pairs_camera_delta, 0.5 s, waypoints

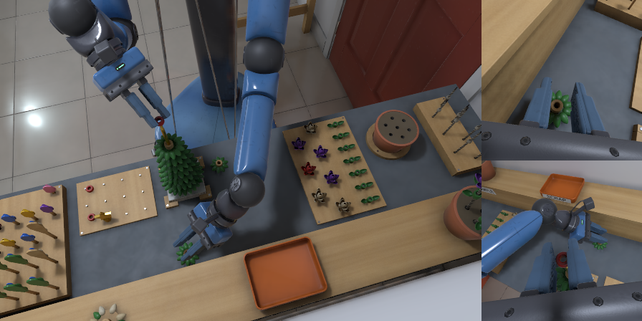R -158 -83 662, 58 76 29, -70 65 -30, 19. L -133 208 817, -66 66 36, -54 -75 37, 28. Base. Camera 883, -2 -44 -90

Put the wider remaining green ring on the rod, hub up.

R: position x=+0 y=+10 z=+20 rotation rx=+0.0 ry=+0.0 rz=+0.1 grip=-18 | L: position x=+1 y=+14 z=+29
